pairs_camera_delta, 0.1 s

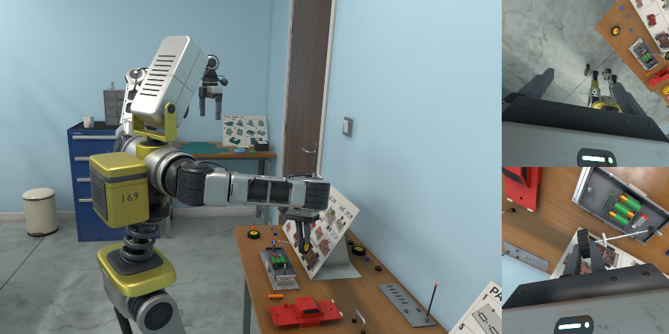R 186 253 1253, 10 98 16, -75 -3 66, 17. L -169 -216 1487, -4 96 27, 62 24 -75, 110. Base. Camera 721, 4 -96 -27

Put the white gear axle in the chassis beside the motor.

R: position x=-13 y=-10 z=+37 rotation rx=+2.3 ry=-17.1 rz=-1.6 grip=-17 | L: position x=+0 y=+0 z=+0 | base forward=+0 left=+0 turn_left=+0.0
